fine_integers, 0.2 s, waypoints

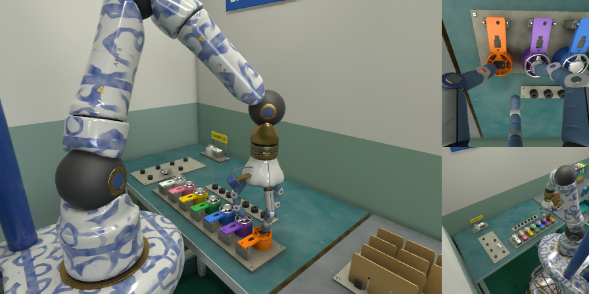R 373 -113 63, -1 1 -100, 50 87 0, 65, tips 0 -40 147, 35 21 145, -35 20 147. Base. Camera -41 -468 416, 61 73 -32, 77 -64 -1
37328,-11290,6268,-8073,-30259,-99,6487,0,-4022,14676,3526,2084,14549,-3486,1988,14683,0,0,0

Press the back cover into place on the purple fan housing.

37379,-11350,4745,-8075,-30328,-14,6460,0,-3990,14672,3575,2023,14667,-3513,1992,14682,-13,-2,1
